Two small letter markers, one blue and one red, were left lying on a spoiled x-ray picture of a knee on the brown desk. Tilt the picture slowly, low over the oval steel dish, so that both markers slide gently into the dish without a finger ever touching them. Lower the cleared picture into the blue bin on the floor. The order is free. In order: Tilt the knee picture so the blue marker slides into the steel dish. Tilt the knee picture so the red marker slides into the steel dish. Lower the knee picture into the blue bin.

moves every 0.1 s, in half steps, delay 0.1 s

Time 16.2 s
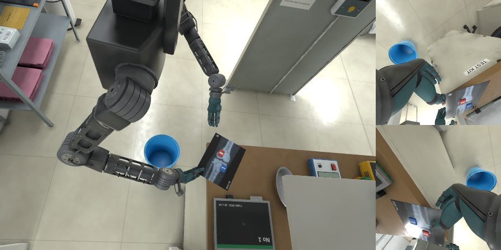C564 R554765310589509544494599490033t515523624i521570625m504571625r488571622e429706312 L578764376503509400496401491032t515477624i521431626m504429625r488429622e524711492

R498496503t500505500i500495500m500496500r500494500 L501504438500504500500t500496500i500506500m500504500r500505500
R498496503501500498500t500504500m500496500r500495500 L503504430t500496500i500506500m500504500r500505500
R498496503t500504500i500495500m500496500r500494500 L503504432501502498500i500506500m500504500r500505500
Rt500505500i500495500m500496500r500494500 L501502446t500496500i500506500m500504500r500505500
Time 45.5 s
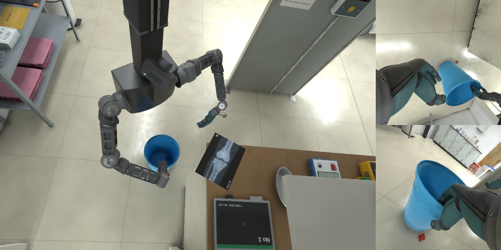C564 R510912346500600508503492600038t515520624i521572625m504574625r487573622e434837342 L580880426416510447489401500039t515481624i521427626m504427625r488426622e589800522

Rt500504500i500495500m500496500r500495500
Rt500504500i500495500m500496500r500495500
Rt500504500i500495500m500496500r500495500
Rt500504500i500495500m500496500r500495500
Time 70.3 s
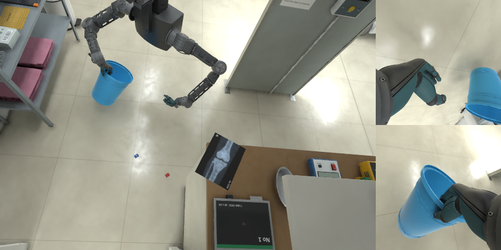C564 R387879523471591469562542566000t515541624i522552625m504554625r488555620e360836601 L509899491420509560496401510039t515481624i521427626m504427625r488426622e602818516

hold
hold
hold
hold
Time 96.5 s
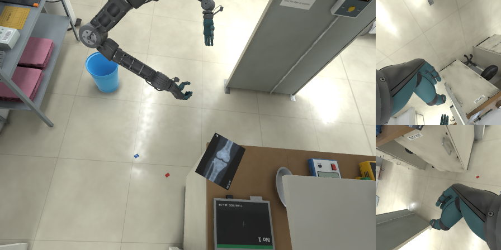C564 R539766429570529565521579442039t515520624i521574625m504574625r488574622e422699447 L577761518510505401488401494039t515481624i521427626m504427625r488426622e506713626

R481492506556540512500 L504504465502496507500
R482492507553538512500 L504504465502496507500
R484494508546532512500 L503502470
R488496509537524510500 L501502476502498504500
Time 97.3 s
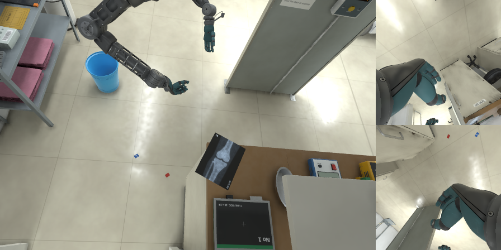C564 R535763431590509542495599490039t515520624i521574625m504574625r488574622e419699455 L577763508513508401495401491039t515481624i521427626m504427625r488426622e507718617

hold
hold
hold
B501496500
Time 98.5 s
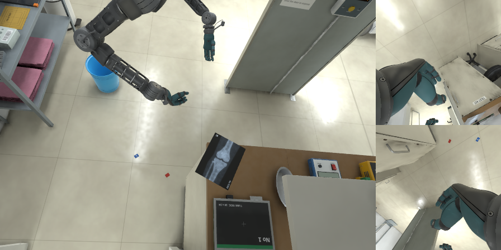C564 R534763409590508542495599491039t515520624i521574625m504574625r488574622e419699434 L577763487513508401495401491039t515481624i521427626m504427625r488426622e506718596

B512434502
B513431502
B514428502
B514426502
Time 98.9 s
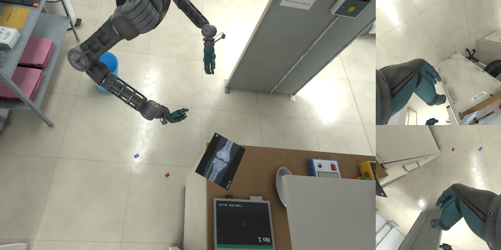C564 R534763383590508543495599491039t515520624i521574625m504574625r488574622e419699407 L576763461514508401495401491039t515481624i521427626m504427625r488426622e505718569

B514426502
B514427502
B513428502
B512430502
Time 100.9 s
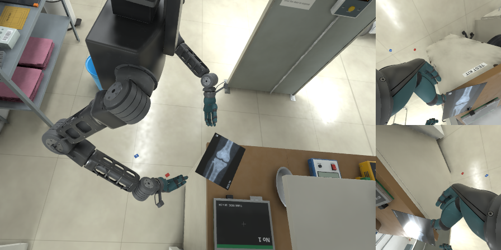C564 R534763299589508544495599491039t515520624i521574625m504574625r488574622e418699321 L575763378516508402495401491039t515481624i521427626m504427625r488426622e502718484

R516502509t500504500i500496500m500495500r500494500 L502502484t500495501i500506500m500504501r500505500
R531504518 L506502469t500495500m500505500
R552506531i500496500m500495500r500494500 L511504448t500494500i500506500m500506500r500505500
R564506541t500503500i500496500m500495500r500494500e534530491 L512506434t500494500i500506500m500506500r500505500
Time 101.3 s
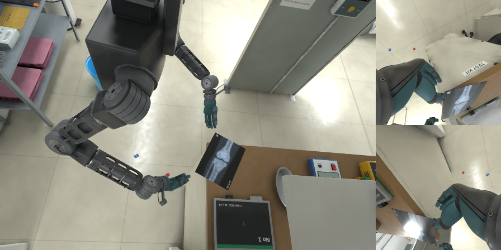C564 R538763301589508544495599491032t515523624i521571625m504569625r488569622e420700321 L575763373516508402495401491031t515477625i521432626m504431626r488430622e502719482

R567506540t500503500i500496500m500495500r500494500e536528479 L512506431i500506500m500506500r500505500
R556506535i500496500m500495500r500494500e533524480 L509504442t500495500i500506500m500506500r500505500
R539506524t500503500i500496500m500495500r500494500 L506504459t500495500i500506500m500506500r500505500
R524504518t500503500i500496500m500495500r500494500 L504504475t500495500i500506500m500506500r500505500
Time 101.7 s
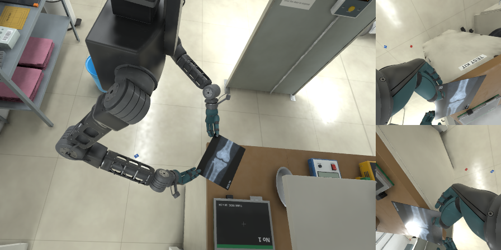C564 R552765309589508544496599491023t516526624i521565625m504563625r488561622e428707318 L577765360516508402495401491016t515470625i521440626m504439626r488436622e506723469

R511502508t499503500i500496500m500495500r500494500 L501502488t500495500i500506500m500506500r500505500
Rt499504500i500495500m500495500r500494500 Lt500495500i500506500m500506500r500505500
Rt500504500i500495500m500495500r500494500 L500500500t500494500i500507500m500506500r500505500
Rt500504500i500495500m500495500 Lt500494499m500506499r500505500
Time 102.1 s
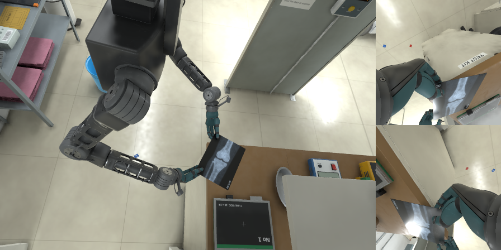C564 R553765310589508544495599491013t515530624i521560625m504557625r488554622e429708318 L578765358516508402495401491003t515464625i521447626m504446626r488443622e506723467

Rt500504500i500495500m500495500 Lt500494499m500504499r500505500
Rt500504500i500495500m500495500 Lt500498499i499503499m500501499r500508500
Rt500504500i500495500 Lt501488496i499508497m500503498r500508500
Rt500504500i500495500 Lt502478491i498514494m500506497
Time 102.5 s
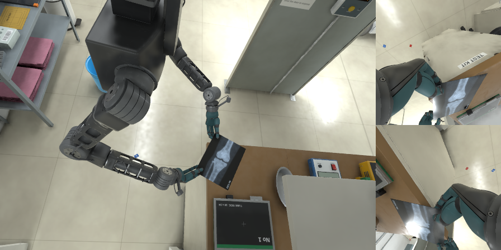C564 R553765310589508544495599491003t515535624i521554626m504551625r488551622e429708318 L578765358516508402495401491000t515462624i521449626m504449625r487450622e506723467

R500496500496500502500t500504500 L500496500504502498500t503472487i498517492m500508496r501504498
R500490500491500506500t500504500 L500490500510502497500r501505498
R500482503484500508500t500504499i500497499m500498499r500496500 L498480499516500492500i499518492
R502474504479498512500t501514495i499491496m500495498e494496501 L498474496523500490500r500503498
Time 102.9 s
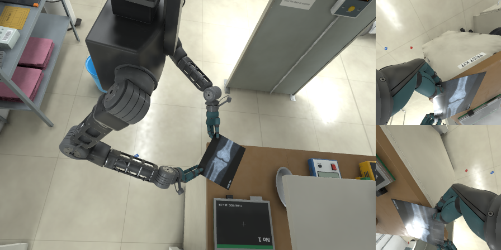C564 R553763310589514544492598485000t515538625i521552626m504551626r488551622e429708320 L578763358515514402492402485000t516460624i523449626m503450625r488454621e506723467

R502468507472498514500t503523490i498485493m500492496e498496493 L496468492528500486500
R506464509468500516500t503526487i498484492m501492495r500498499e502502501 L498464489532500484500i497519491r500502499
R508464513467500518500t503526488i500483493m501492496r501495497e508508506 L494464488533500482500
R508466516467500518500i502483492e514510501 L492464487533500482500t501474488r501501500
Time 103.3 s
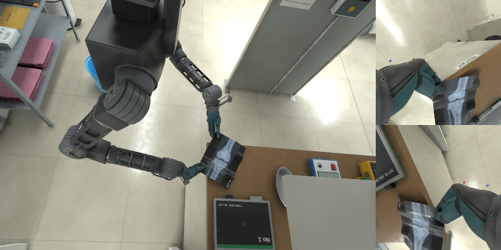C564 R554757312586533539481592464000t516540623i521551625m505549625r488547622e429708320 L577757357518533407482409464000t516460624i522450626m503450625r487454621e507724462

R508470513468500516500t501524489r501497498e519512502 L494468485530500483500
R508474513473500512500i500482491r500499500e520516510 L494474485525498486500
R506482512480500510500e518516513 L496480489520498490500
R507486508486500505500 L497484490513500492500
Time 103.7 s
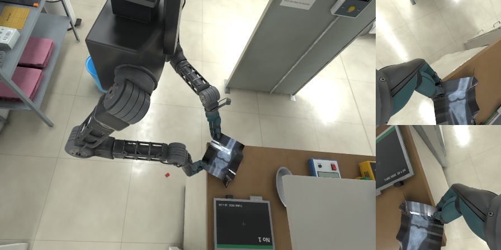C564 R555753314582547532474582449000t516540624i520551625m504548625r488546621e432710320 L576752354522546414474418449000t516460624i523450626m503450625r488454621e508724457

R509488502493500502500 L505488494
R516484499 L514484495
R528472496 L526474495
R539462494 L538462493
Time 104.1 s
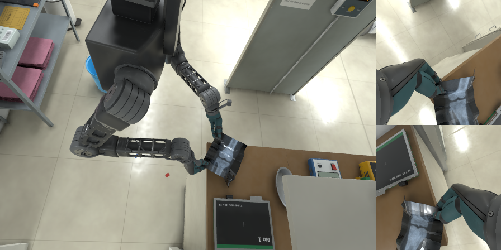C564 R559749314581550530472579445000t516540624i521551625m504548625r488546621e437713321 L578748353523549416472421446000t516460624i523450626m503450625r488454621e511724453

R546454492 L545456494
R549452492e563528482 L549452494502500501500e545492476
R548454493t500525488i499483492e564524481 L548452493e547490478
R544458495 L543456492
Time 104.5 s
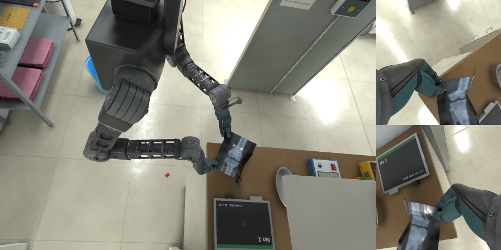C564 R567740313582550530472579445000t516540624i521551625m504548625r488546621e445718319 L586740352523550416472421445000t516460624i523450626m503450625r488454621e517723449

R532468497 L532468494
R521478496 L521480496
R510490497 L511490498
R503496500
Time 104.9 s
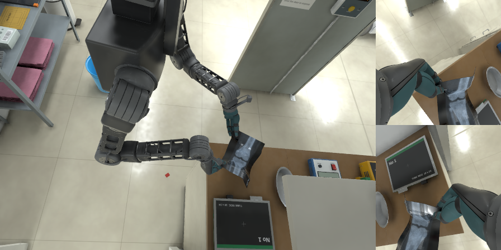C564 R573734312582549530472579445000t516540623i519551625m504548625r488546621e455721317 L593734351523550416472421445000t516460624i523450626m503450625r488454621e524722445

hold
hold
Lt500473488i496519491
Rt499524489i500482492 B500502497
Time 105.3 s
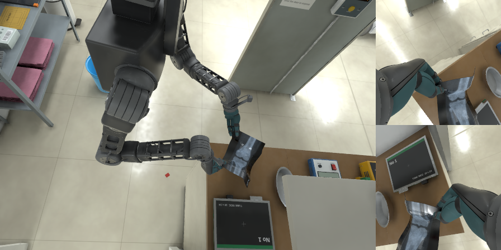C564 R573734312582549530472579445000t516540623i519551625m504548625r488546621e456721317 L593734351523550416472421445000t516460624i523450626m503450625r488454621e524721444

B499504491
B499507483
B498509476
B497512469
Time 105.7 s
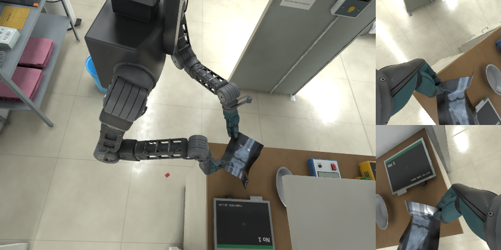C564 R570734311583549526470579447000t516540624i520551626m504548625r488546621e453721321 L591734348519550416470421446000t516460624i522449626m503450625r488454621e526721445

B497515462
B496518456
B494521450
B493524444
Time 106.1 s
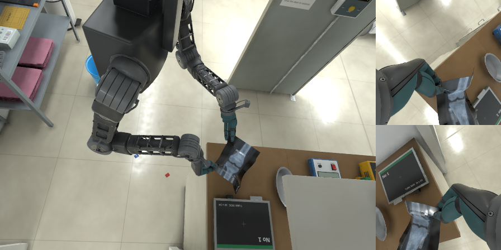C564 R559734307585549516464579451000t516540624i520551626m504548625r488546621e444721332 L585734342509550414464421450000t516460624i522449626m503450625r488454621e532721446

B491527438
B488529433
Lt499474487i497520490 B486532429
Rt498525488 B484534425
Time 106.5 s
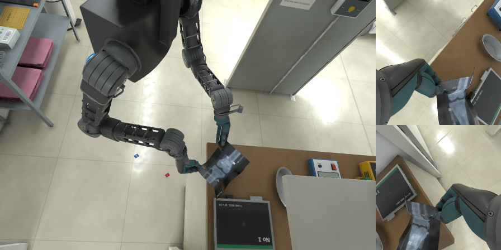C564 R543734307587549502456579457000t516540624i520551626m504548625r488546621e435721346 L574734337495550414456421457000t516460624i522449626m503450625r488454621e538721448

B480535421
B476535417
B474536415
B471536413
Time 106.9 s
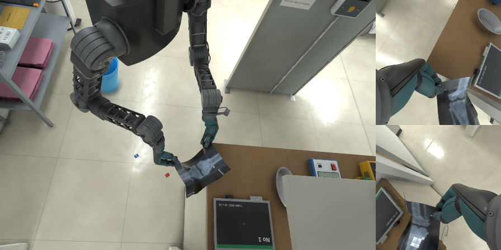C564 R517734312585550482448579468000t516540623i520551626m504549625r488546621e422721374 L555734334475550417447421468000t516460624i522450626m503450625r488453621e545721450

B467534412
B465532411
Ri499482491r499500500 B463531410
B461528411
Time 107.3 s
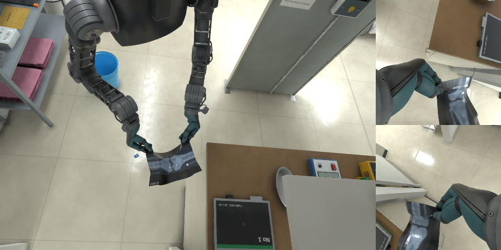C564 R484734328577549459441579484000t516540623i520551626m504549625r488546621e410721419 L526734339453550427440421484000t516460624i522450626m503450625r488453621e550721453

B460525412
Rt497525489i498484493m501492495r501499499 B460522413
B460519415
B461515418
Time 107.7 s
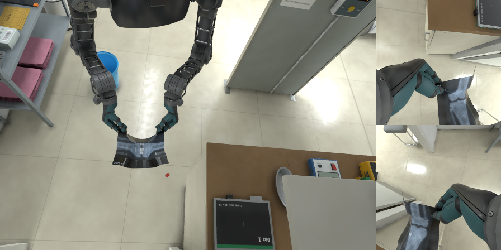C564 R457734348566549443439579498000t515540624i521551626m505549625r487547622e405721448 L501734349438550439438421498000t516460624i522450626m503450625r488453621e549721455

Ri499482492m499491495 B462512421
B464509424
B467507428
Ri498484492 B470504433
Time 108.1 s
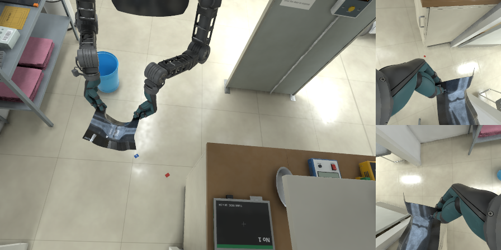C564 R428734375550549429440579513000t515539624i521550626m504549625r487548622e404721490 L471734366425550457440421513000t516460624i522450626m503450625r488453621e544721456

B472502438
B475501444
Rt499525488i497486494m501492496 B479500450
B482499456
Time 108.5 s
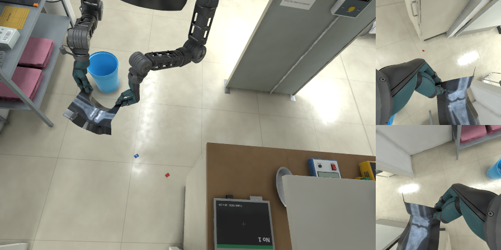C564 R411734396537549422443579523000t515539624i523550625m504549625r487548622e406721513 L452734380419550469443421523000t516460624i522450626m503450625r488453621e538721457

B485499462
B488499469
B491499476
B494499483
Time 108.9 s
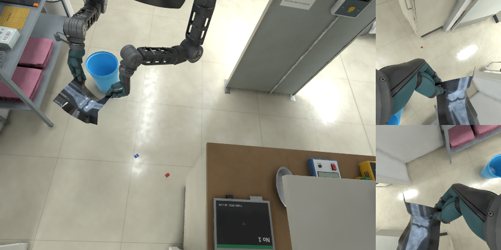C564 R402734408530549418446579528000t515540624i523550626m504549625r487548622e408721525 L441734389416550477445421528000t516460624i522450626m503450625r488453621e535721457

B496499490
Ri497485493m501491495
hold
Rt500525488i498483492
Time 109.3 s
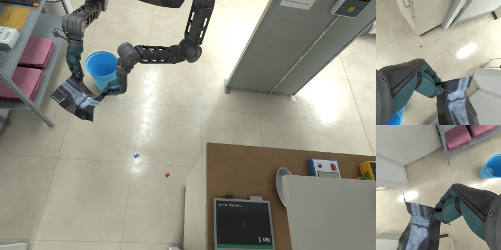C564 R401734411528549418446579529000t513540624i517551625m502549625r487547621e408721528 L439734390416550479446421529000t516460624i522450626m503450625r488453621e534721457

Ri502480490
hold
Ri499482491
Ri498485492m503492495
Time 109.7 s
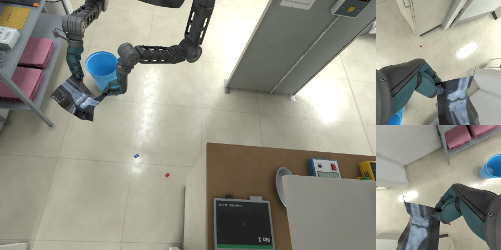C564 R401734411528549418446579529000t514539624i521549625m502549625r487548622e408721528 L439734390416550479446421529000t516460624i522450626m503450625r488453621e534721457

Lt498474488i497521490
hold
hold
R502506497 L504506498
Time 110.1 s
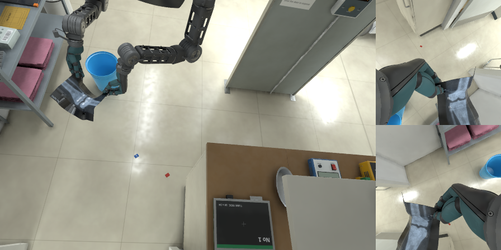C564 R401734411528549418446579529000t515540624i522550625m506549625r487548622e408721528 L439734390416550479446421529000t515460624i521450625m503450625r488453621e534721457

R506512492500498500500 L506512495500498500500
R511522486e485500494 L514524491500496500500
R516534479500496500500e483500492 L521534486499496502500
R522548471500494500500e494502485 L530548480500494500500
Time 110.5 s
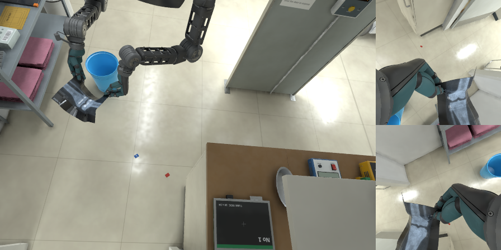C564 R402738408530550418445579528000t515540624i522550625m506549625r487548622e406721526 L441738388416550477445421528000t515460624i521450625m503450625r488453621e536722458

R529558464498492499500t501525488i497485493e500504480 L536558475502492501500
R531568458498492499500e492504474 L540566473502490501500
R534572455500490500500e494506468 L543574472499490502500
R535576454501490498500t501524489i498483492m499491495e503508462 L546576469499490502500
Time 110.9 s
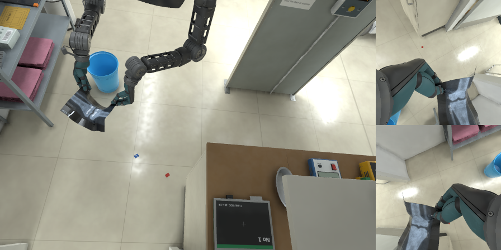C564 R409752400535549420444579524000t515540623i521551625m506549625r487548621e405722521 L449751383418549472444420524000t515460624i521450625m503450625r488453621e542723461

R536576452500490497500e510508460 L547576468502490501500
R536576452498490499500e500506457 L544574468502490501500
R535574454498490499500e484502451 L543576470500490500500
R535574454500490500500e487502448 L544578471500490500500
